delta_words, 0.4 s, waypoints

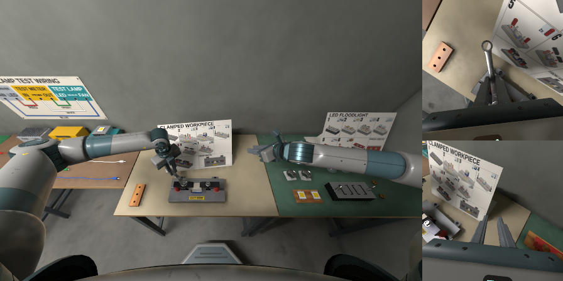R 211 565 445, -36 70 61, 86 0 50, 28. L -207 676 380, 0 100 -1, 69 0 72, 17. Base. Head 0 48. Camera 793, 0 75 67, 100 0 0

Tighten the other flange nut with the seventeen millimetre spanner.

R right 0 L left 18 up 4 away 7 ccw 2 close 17 B500500500
